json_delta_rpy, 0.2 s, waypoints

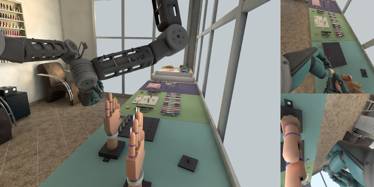R 128 -39 198, 41 -86 -30, 55 49 -67, 10, tips 15 29 124, 16 64 125, 7 45 65, -10 42 59. L 173 -60 228, -77 -2 -64, -45 73 52, 3, tips 15 -37 124, 24 -53 125, 6 -56 125, -10 -41 59. Camera -503 283 425, 72 -63 -28, -66 -75 2

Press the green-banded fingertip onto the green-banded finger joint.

{"right": {"position": {"x": 19.2, "y": -15.6, "z": 9.9}, "rotation": {"roll": 9.1, "pitch": -0.9, "yaw": -5.6}, "grip": 0.15, "thumb": {"thumb_x": 0.1, "thumb_y": -3.7, "thumb_z": -0.1}, "index": {"index_x": -0.9, "index_y": 3.6, "index_z": 0.0}, "middle": {"middle_x": 0.0, "middle_y": -3.0, "middle_z": 5.0}, "ring": {"ring_x": 0.0, "ring_y": -0.7, "ring_z": 4.4}}, "left": {"position": {"x": 19.8, "y": 12.5, "z": 50.8}, "rotation": {"roll": -1.2, "pitch": -0.9, "yaw": -3.0}, "grip": 0.00, "thumb": {"thumb_x": 1.4, "thumb_y": -10.5, "thumb_z": -3.2}, "index": {"index_x": -1.6, "index_y": 6.3, "index_z": -2.5}, "middle": {"middle_x": 0.6, "middle_y": 5.4, "middle_z": -2.4}, "ring": {"ring_x": 0.0, "ring_y": -0.8, "ring_z": -1.5}}}
